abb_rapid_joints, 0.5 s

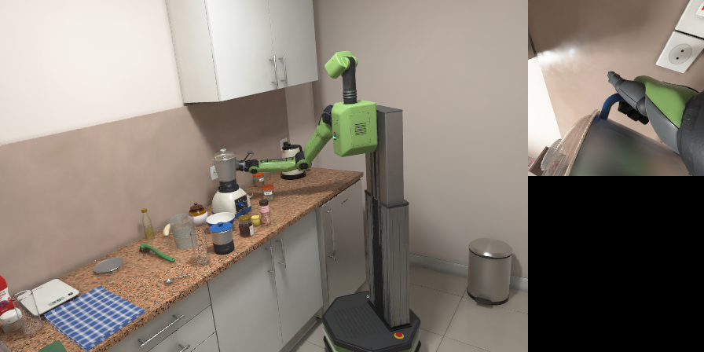R joints 23 30 68 10 134, 700 -402 1186, 80 50 34, 55 -83 -8, 0, tips 65 95 79, 22 39 62, 5 41 57, -12 44 54. Torso joints 837. Base. Camera 775 1757 1703, -15 -95 -29, -98 19 -11
MoveAbsJ [23.2,30.2,68.2,9.9,134.0], vmax, fine, tool0;
g_MoveTo 0.0;
Set_thumb [65.4,95.3,78.6];
Set_index [22.1,39.5,62.1];
Set_middle [4.6,40.8,56.5];
Set_ring [-12.3,44.0,53.6];
Set_torso [837.1];
Set_base [0.0,0.0,0.0];

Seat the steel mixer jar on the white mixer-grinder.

MoveAbsJ [23.0,29.6,66.8,11.1,134.0], vmax, fine, tool0;
Set_thumb [64.6,95.9,79.6];
Set_index [23.2,42.7,56.4];
Set_middle [4.8,44.6,53.6];
Set_ring [-12.3,46.3,50.1];
Set_base [-0.1,0.0,0.0];
